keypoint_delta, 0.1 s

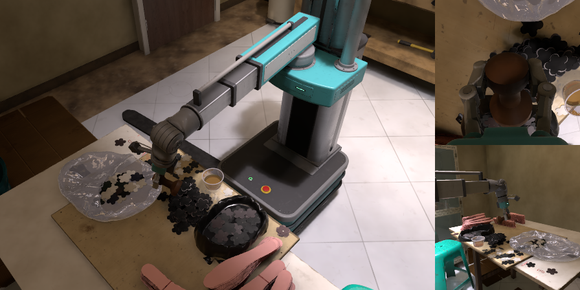R -182 888 764, -22 97 7, 31 0 95, 36. Camera 1026, 0 70 72, 100 0 0

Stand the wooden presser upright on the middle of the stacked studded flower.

R534498505481492506467493493
